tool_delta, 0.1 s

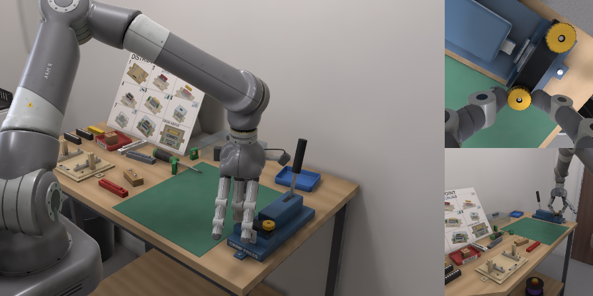R 46 554 856, 0 100 0, -22 0 -98, 25, tips 0 -25 176, 30 124 157, 0 23 179, -30 124 157. Camera 637, 0 42 91, 100 0 0

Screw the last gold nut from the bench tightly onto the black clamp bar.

R500500500500500501482t500522490i500496504m500466483r500497502
